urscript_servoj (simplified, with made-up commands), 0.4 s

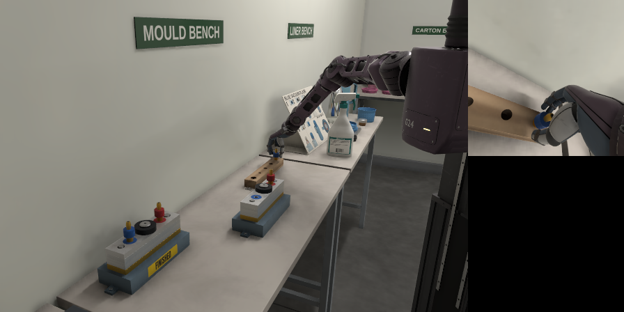R joints 56 90 -120 57 109 -3 31, 230 -716 59, 0 -1 -100, 52 -85 0, 37, tips 12 15 105, 20 64 105, 5 64 106, -8 33 56, -18 33 50. Torso joints 760. Base. Camera 703 755 559, -19 -93 -32, -98 19 0
servoj([0.9692, 1.5686, -2.1026, 0.9998, 1.9065, -0.0592, 0.5465])
rq_move(139)
set_thumb([0.012, 0.015, 0.105])
set_index([0.020, 0.064, 0.105])
set_middle([0.005, 0.064, 0.106])
set_ring([-0.008, 0.033, 0.056])
set_little([-0.018, 0.033, 0.050])
set_torso([0.760])
set_base([0.000, 0.000, 0.0000])

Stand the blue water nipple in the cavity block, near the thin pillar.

servoj([0.9658, 1.5674, -2.1002, 0.9950, 2.0065, -0.0607, 0.4474])
rq_move(178)
set_thumb([0.012, 0.022, 0.104])
set_index([0.020, 0.059, 0.105])
set_middle([0.005, 0.058, 0.105])
set_ring([-0.008, 0.034, 0.055])
set_little([-0.018, 0.033, 0.049])
set_base([0.000, 0.000, 0.0001])
